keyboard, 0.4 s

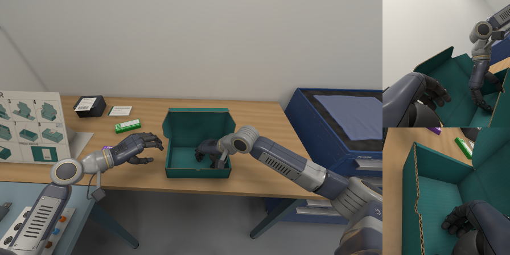R 62 569 373, 0 100 0, -82 0 58, 42, tips 15 18 124, 21 76 126, 4 75 125, -13 76 121, -28 78 110. L -125 447 329, 55 74 39, -61 67 -42, 42, tips 15 -18 125, 21 -75 125, 4 -76 125, -12 -76 121, -28 -77 109. Base. Camera 587, 0 70 71, 100 0 0

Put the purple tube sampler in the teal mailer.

R> d1 r29 w2 z26 thumb 0 -18 0 index -1 18 -2 middle 1 18 -1 ring 1 15 0 little 1 12 -1 L> a24 f7 w7 e3 j4 z25 thumb 0 16 0 index 0 -15 -1 middle 1 -15 0 ring 0 -15 0 little 1 -13 -1
